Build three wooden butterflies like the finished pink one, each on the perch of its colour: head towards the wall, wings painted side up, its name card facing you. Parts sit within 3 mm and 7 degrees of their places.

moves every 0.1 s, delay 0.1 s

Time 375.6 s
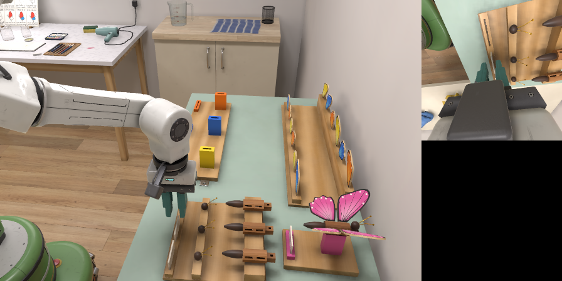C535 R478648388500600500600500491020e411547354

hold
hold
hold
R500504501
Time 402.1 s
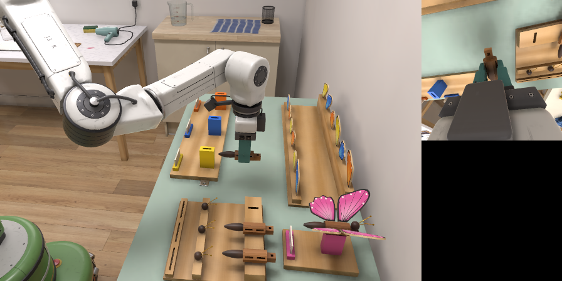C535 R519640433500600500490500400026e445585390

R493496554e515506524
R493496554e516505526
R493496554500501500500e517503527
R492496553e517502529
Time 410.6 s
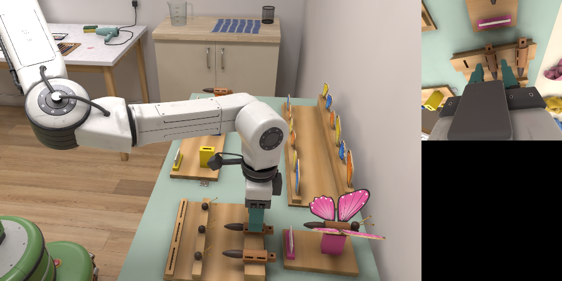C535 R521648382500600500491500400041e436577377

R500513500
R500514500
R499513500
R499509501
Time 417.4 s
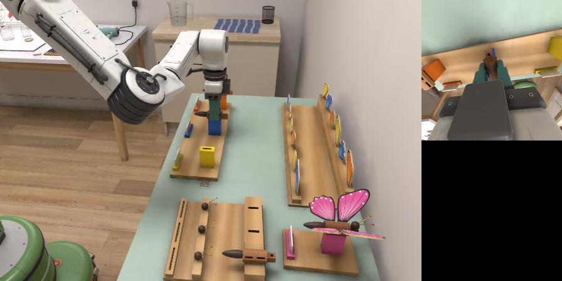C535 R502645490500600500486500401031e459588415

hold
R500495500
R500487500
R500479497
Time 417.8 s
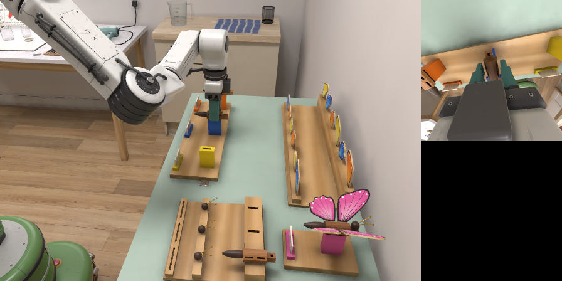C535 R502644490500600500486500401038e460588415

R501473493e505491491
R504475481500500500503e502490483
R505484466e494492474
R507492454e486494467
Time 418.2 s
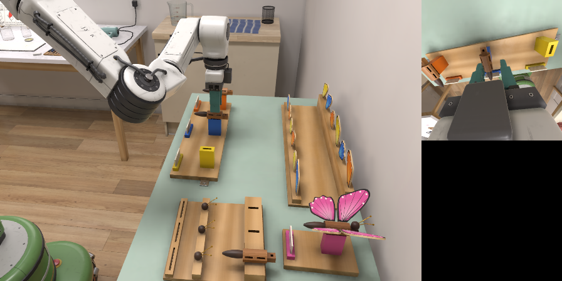C535 R503634484500600500486500401038e461585411

R508496448500499500500e482494465
R508498446e481494465
R508498445e480493467
R509499445e480492469
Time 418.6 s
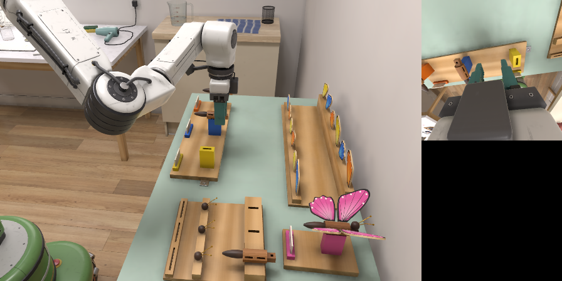C535 R506633461500600500487500401041e453582396

R509500445500499500500e480491471
R509501445e481491473
R509501444e481490476
R508503445500499500500e482490479
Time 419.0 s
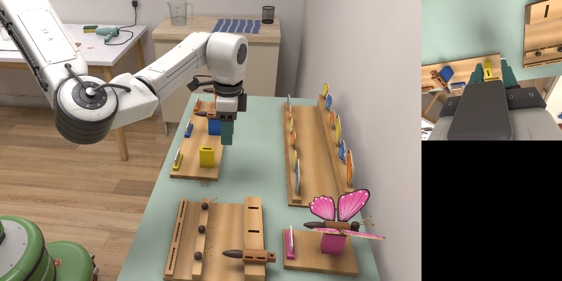C535 R509633437500600500488500401041e444579384

R508503445e484490481
R509504445e486491483
R509504445e488491486
R508505445499499500500e490490488
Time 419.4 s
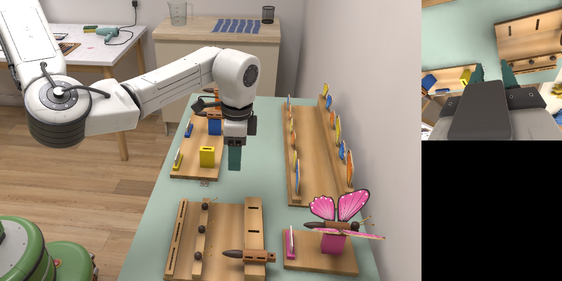C535 R513635413500600500489500401041e437575375

R508506446e492490489
R509506446e495491491
R509507446e497491493
R508507447500499500500
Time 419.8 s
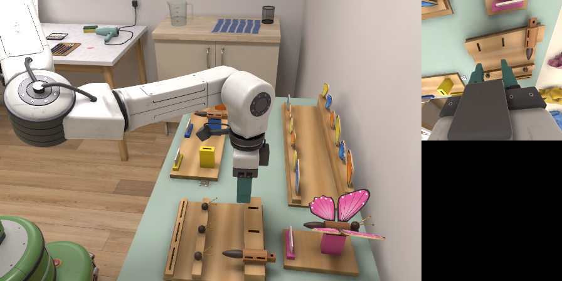C535 R516637389500600500490500401041e433571370

R508508448
R507511455
R506515466
R504517478
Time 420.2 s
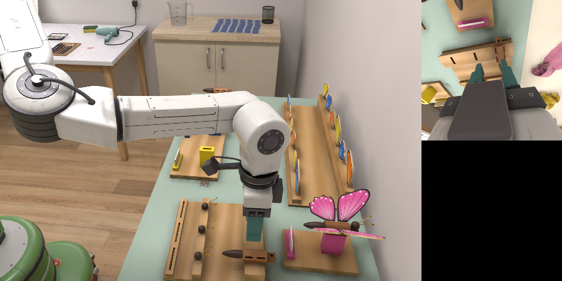C535 R519642368499600500491500400041e434568370

R501516489
R500511497e501501502
hold
hold
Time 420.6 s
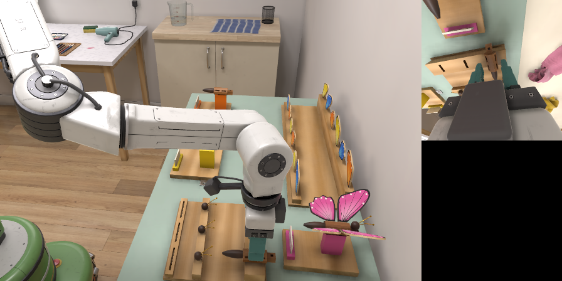C535 R520648364500600500491500400041e437569371

hold
hold
R499504500
R499509500
R500513500
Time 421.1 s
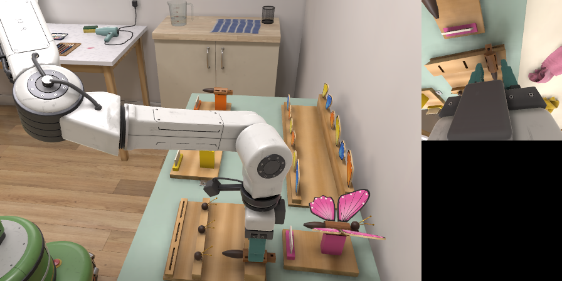C535 R520649364500600500491500400041e437569371

R500514500
R500512500
R500509500
hold
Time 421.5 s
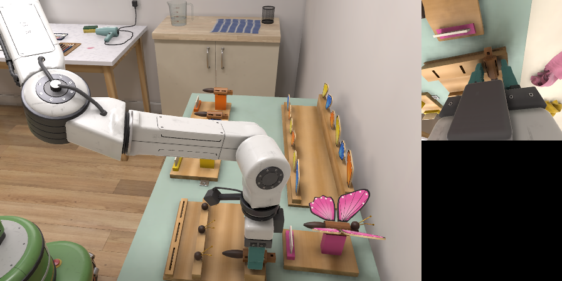C535 R520654364500600500491500400041e438571374

R500501500
hold
R500500500500500500460
hold
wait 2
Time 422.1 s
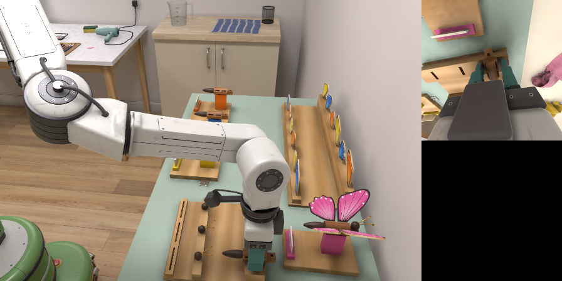C535 R520655364500600500491500400041e438572374

hold
hold
hold
hold
R499498500
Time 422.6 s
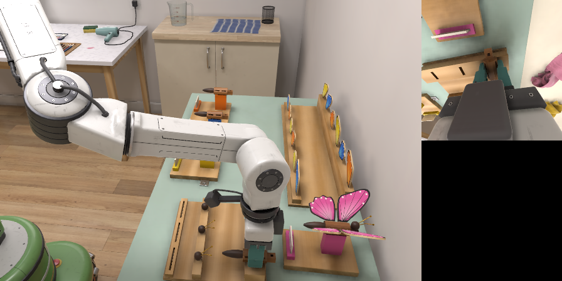C535 R520655364500600500491500400026e438572374

R499497500
R500492500
R500484500
R500483500
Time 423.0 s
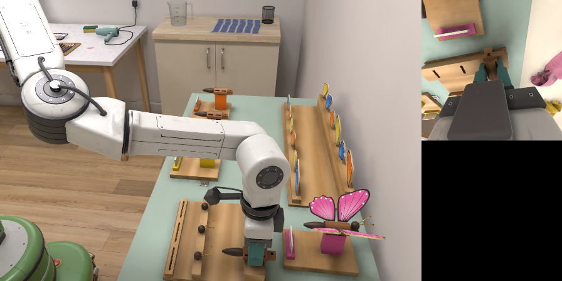C535 R520653364500600500491500400026e438572374

R500491500
hold
hold
R498493504
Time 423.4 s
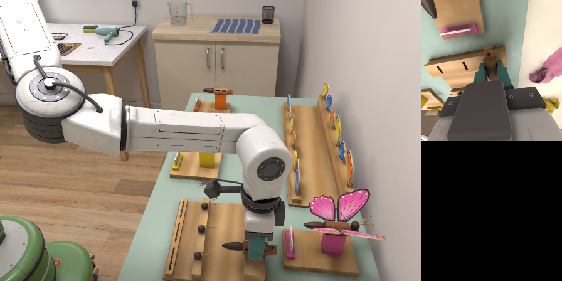C535 R520650364500600500491500400026e437570372

R496487511e493495493
R493484524e489497492
R489484537e487502494
R486486546500501500500e486506497
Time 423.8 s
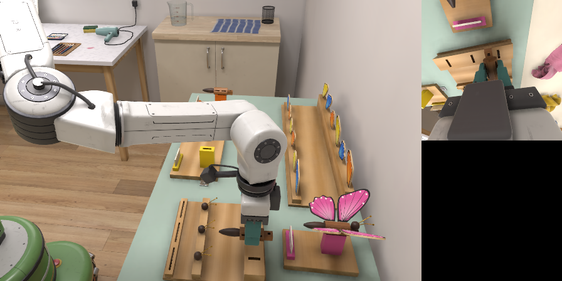C535 R518644372500600499491499400026e434569370

R484488550e489508500
R484491552e493510503
R484492552501501500500e496511505
R484493552e499511507
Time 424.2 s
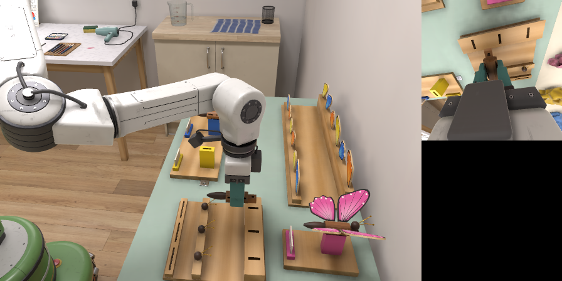C535 R511639393500600499490499401026e429572370

R484494552e502511509
R484494553500501501500e505512511
R484494552e508512512
R484495552e510512514
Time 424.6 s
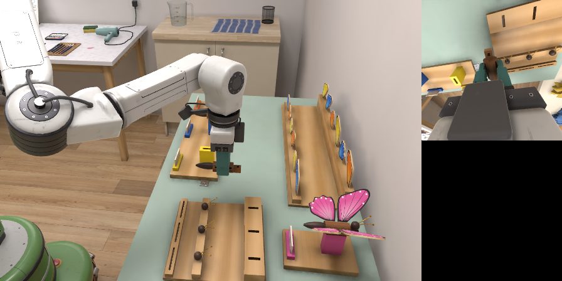C535 R504637416500600499488499401026e429577373

R485496551500501500500e511512516
R485498550e511512518
R486501546501501500500e511512518
R489506537
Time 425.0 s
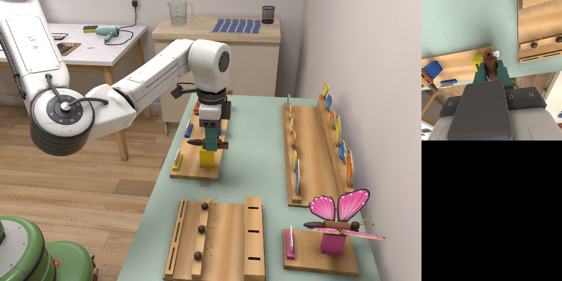C535 R498635438500600499487499401026e434583380

R492510526
R495512514500500500500
R499511505
R500507501
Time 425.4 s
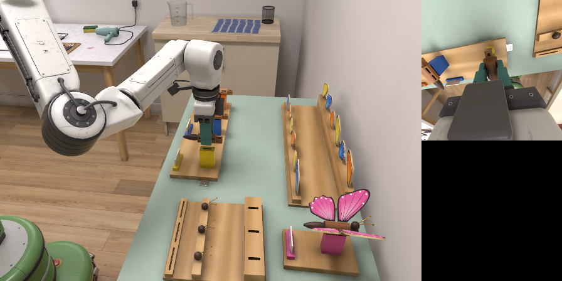C535 R495640448500600500486500401026e436587386

hold
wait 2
R500501499
R500503499
R499505499
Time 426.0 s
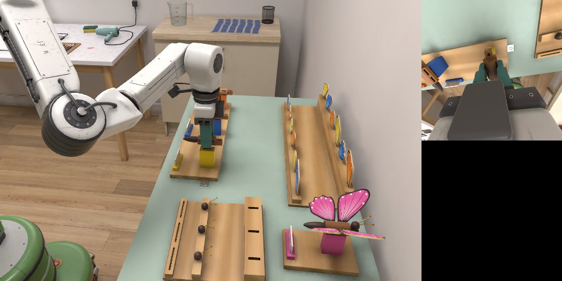C535 R496641448500600500486500401026e436588386

R499505500
R500506500
R500507500
R500506500
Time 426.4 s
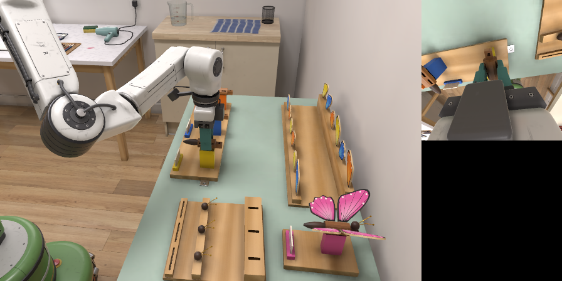C535 R495644447500600500486500401026e435589387

R500504500
hold
hold
R500501500500500500512
hold
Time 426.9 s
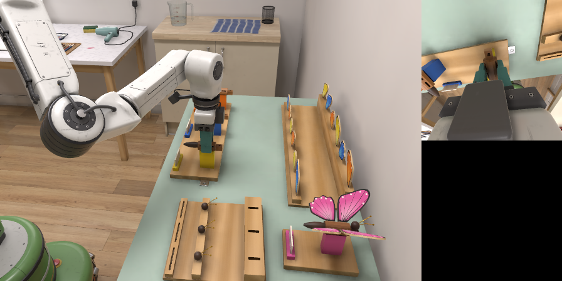C535 R495645447500600500486500401026e435589387

hold
hold
hold
hold
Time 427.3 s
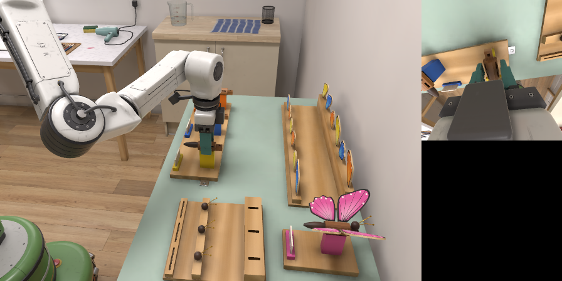C535 R495646447500600500486500401038e435589387

R500495500
R500487500
R500479499500500500492
R500473497e507487491
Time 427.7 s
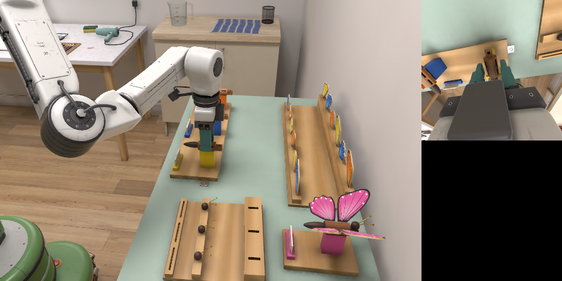C535 R495642447500600500486500401038e435589387

R499475494e509480486
R499485491500500499500e505481485
R499493485e496486485
R499497476500499498500e487490484
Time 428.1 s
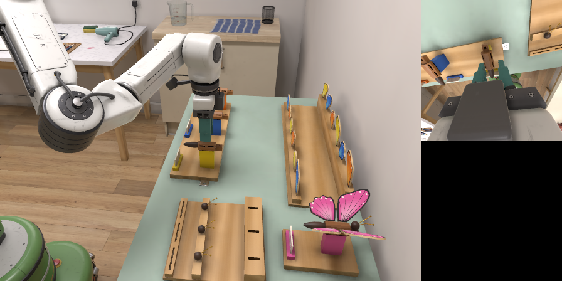C535 R495634444501600500486500401030e438582382

R499501465500499497500e478492480
R499504455500498497500
R499507449499498496500
R499512448499498496500
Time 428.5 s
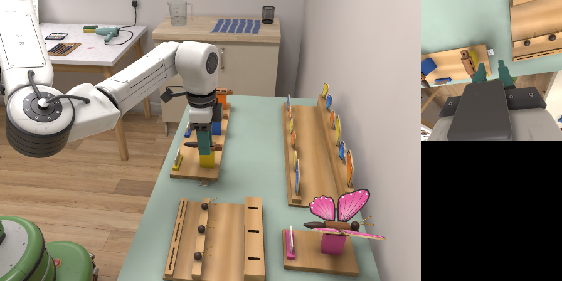C535 R495635428505600500488500401030e429578373

R498515453499499497500e466501490
R499515461500499497500
R499513472500499497500
R500510480
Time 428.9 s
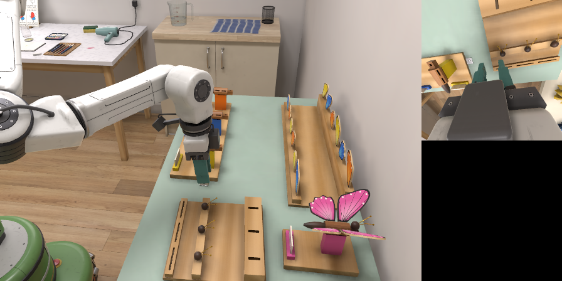C535 R494641409510599499490500400030e414577368

R500511487
R500515489500500499500
R501518492
R502516496
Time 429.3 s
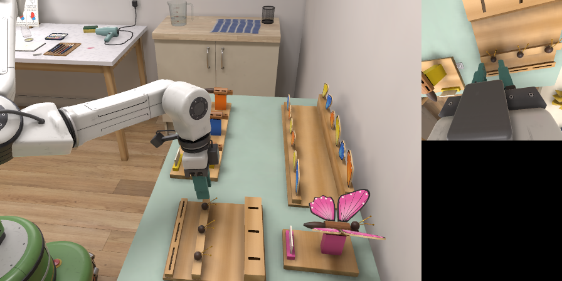C535 R494647403512599499491500400030e410578368

R501511499
hold
R500500500
hold
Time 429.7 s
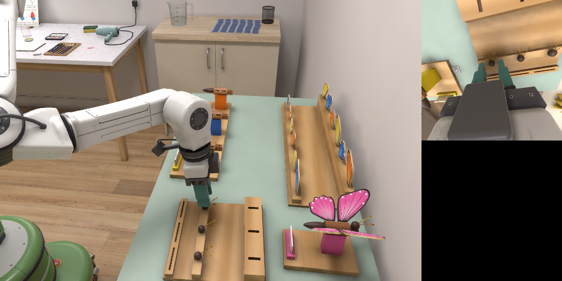C535 R494651402512599499491500400030e410580369

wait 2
R500504500
R501508500
R502512500
R502513500
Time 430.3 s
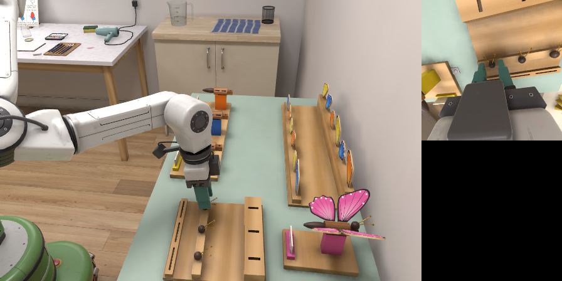C535 R495653402512599499491500400030e410581370

R501512500
R500508500
R500504500
R500501500499500500500
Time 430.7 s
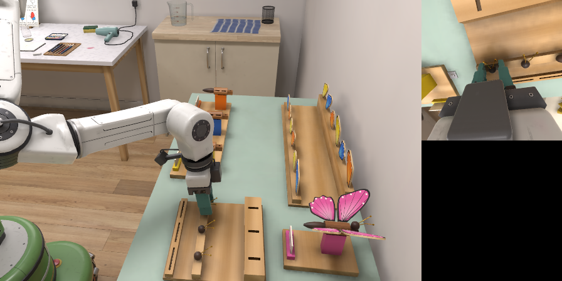C535 R495657403512599499491500400030e410583371

hold
R500499500500500500470
hold
hold
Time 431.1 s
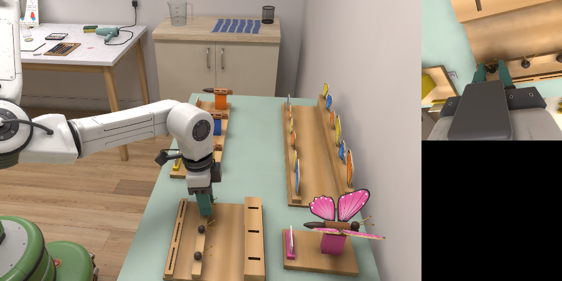C535 R495658402512599499491500400030e411583371

hold
hold
hold
hold
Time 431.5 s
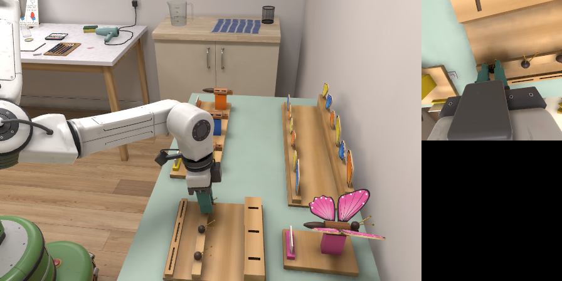C535 R495657402512599499491500400015e411583371

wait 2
R500499500
R500496500e501496497
R500489500e501494495
R500484500e500493495
R499489500e500496497
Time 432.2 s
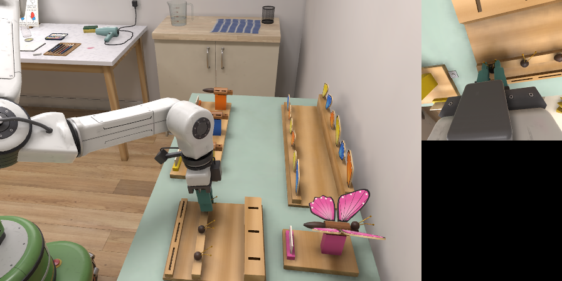C535 R495655402512599498491500400015e411581370

R499496500
R500499500
hold
R500498500
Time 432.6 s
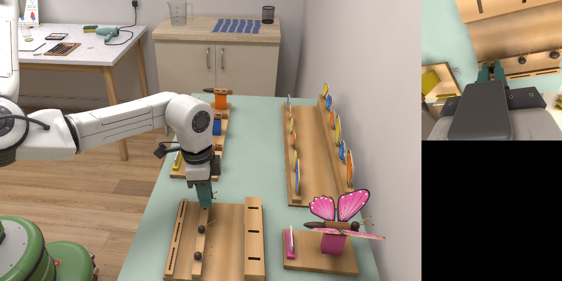C535 R495652402512599499491500400015e411580369

R499492501
R498484502
R498475507
R498470512
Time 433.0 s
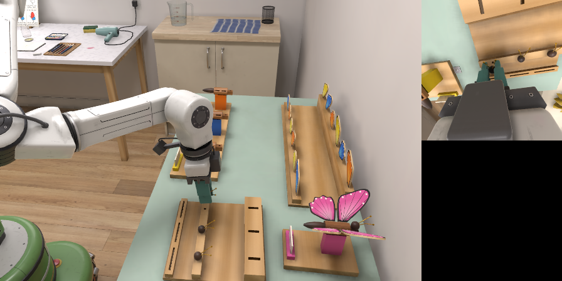C535 R495649403512599499491500400015e410579369

R500475517
R502484518
R503492518e512500503
R503495520e512501504
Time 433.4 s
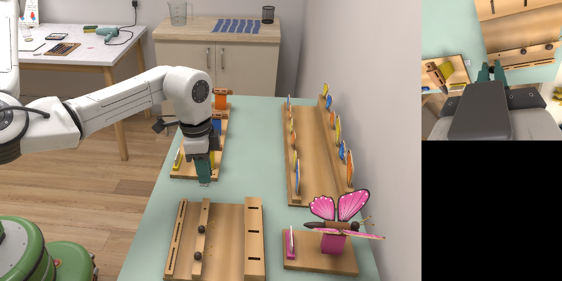C535 R495639409512599498491500400015e413578368

R504494529500501500500e518504508
R506492540
R508491548
R509491552
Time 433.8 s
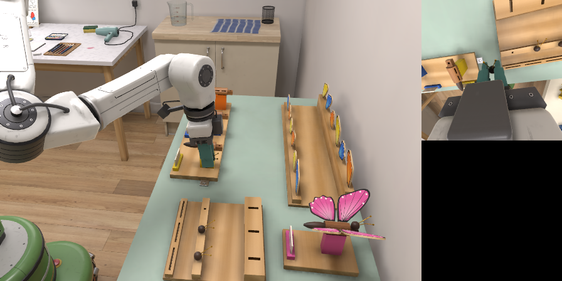C535 R497636422512599498490500401015e421579372

R508492554e536508526
R508492554500501500500e536507528
R509492553e536506531
R509493554e535505533
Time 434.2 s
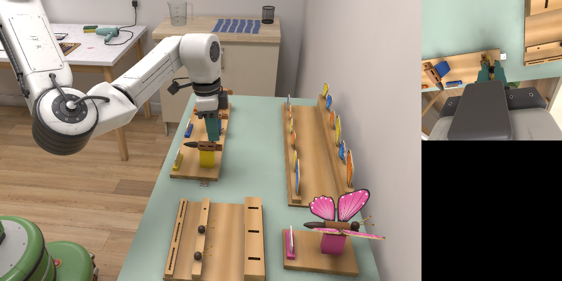C535 R501632445512599498489499401015e437583383

R508493554e534503535
R508494554e532502538
R508495554500501499500e530500540
R509496554e529498541
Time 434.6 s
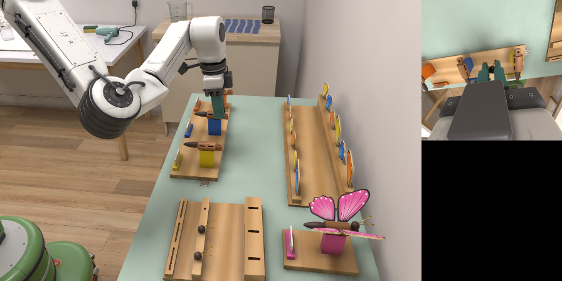C535 R505630468511599498489499401015e453585398

R509496553e527496542
R509496553501500500500e525494543
R509497554e523492545
R508498554501501500500e520491546
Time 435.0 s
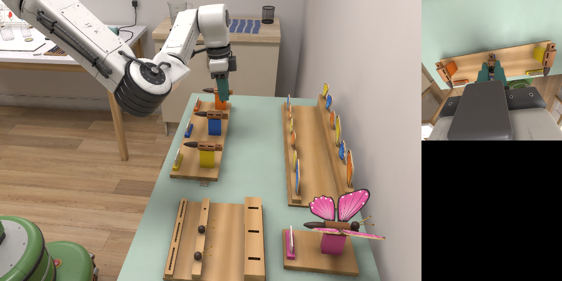C535 R509628491512599498488499401015e465583417

R508499554e518489547
R509500554e515488548
R509501550500500499500e511488547
R508503545e507488543
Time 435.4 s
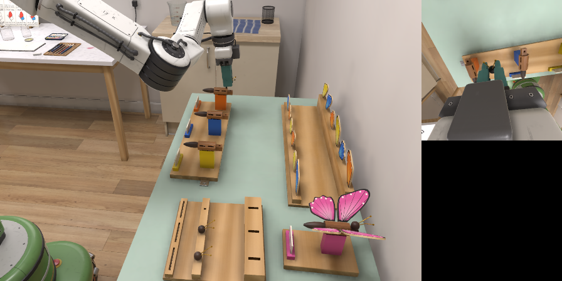C535 R513628515511599498487499401015e473578438

R507511533
R506517520
R504518509
R503514502
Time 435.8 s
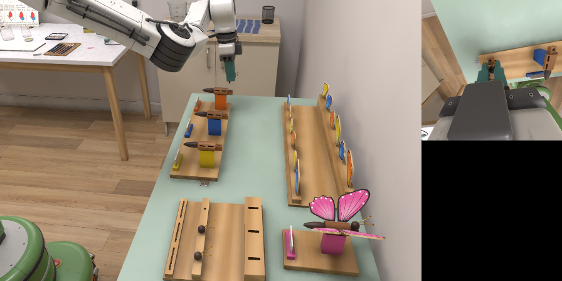C535 R516632530512599497486499401015e475575453

R502507499
R501502499
hold
R500500500500501500500
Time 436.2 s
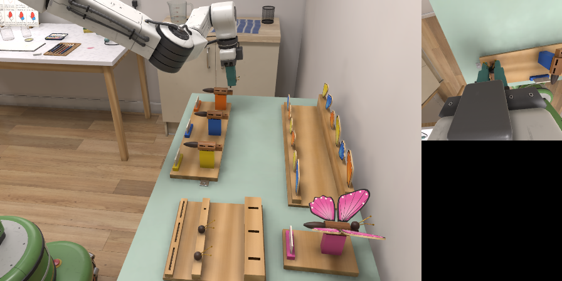C535 R517636530512599498487500401015e474576454

hold
R499499500
R499500499
R500504499
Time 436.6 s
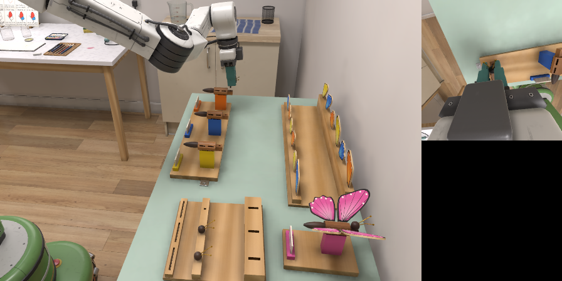C535 R517636531512599498486500401015e474576454

R500509500
R499509500
R500507500
R500504500
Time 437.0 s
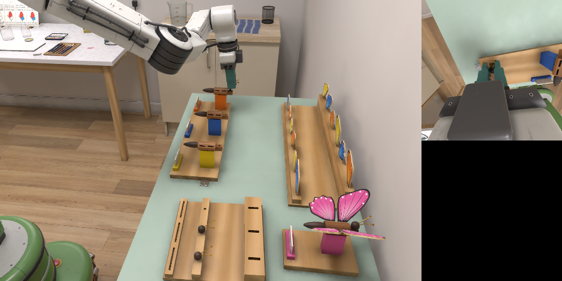C535 R517639530512599498486499401015e473577454

R500503500
R500503500
R500503500
hold
